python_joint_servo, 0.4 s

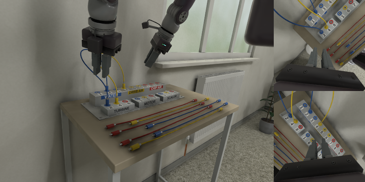R joints -21 40 31 82 116 1 23, 545 1 187, 42 18 -89, 82 -49 29, 18. L joints 19 34 29 103 93 14 13, 464 271 183, 32 -15 -93, -80 -56 -19, 18. Torso joints 898. Base. Camera 10 507 284, 73 -62 -30, -63 -78 6
right.servo_j([-0.367, 0.695, 0.545, 1.432, 2.030, 0.015, 0.396])
right.gripper.move(0.018)
left.servo_j([0.331, 0.593, 0.498, 1.792, 1.627, 0.247, 0.223])
left.gripper.move(0.018)
torso.move(0.898)
base.move(0.000, 0.000, 0.000)

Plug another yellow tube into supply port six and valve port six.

right.servo_j([-0.298, 0.567, 0.590, 1.599, 1.917, -0.159, 0.366])
left.servo_j([0.144, 0.535, 0.501, 1.862, 1.627, 0.017, 0.241])
